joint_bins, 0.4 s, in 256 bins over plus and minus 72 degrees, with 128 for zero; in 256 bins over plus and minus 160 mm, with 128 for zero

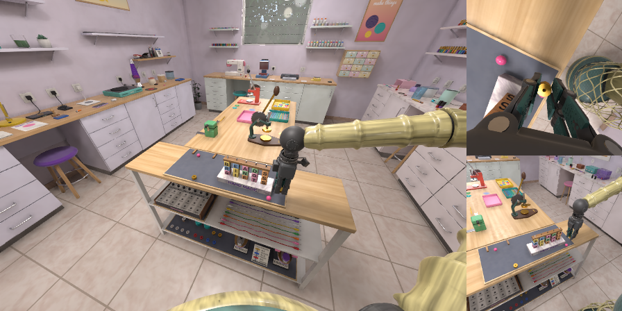R joints 143 63 37 132 -76 -73 -11, 533 -306 89, 0 0 -100, -93 38 0, 22. Torso joints 494. Base. Head -12 36. Camera 136 -19 578, 79 -17 -59, -21 -98 0

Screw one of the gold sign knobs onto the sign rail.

137 127 138 122 144 114 104 1 128 128 128 128 128 128
